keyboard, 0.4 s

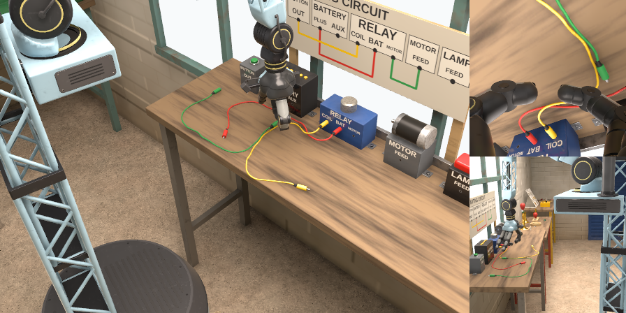R 57 1030 1312, 4 100 -9, -17 10 98, 23, tips 0 -24 158, 30 122 159, 0 22 160, -30 125 157. Base. Camera 1114, -5 66 75, 100 7 0

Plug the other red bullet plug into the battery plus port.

> a81 f3 w15 i2 e38 l1
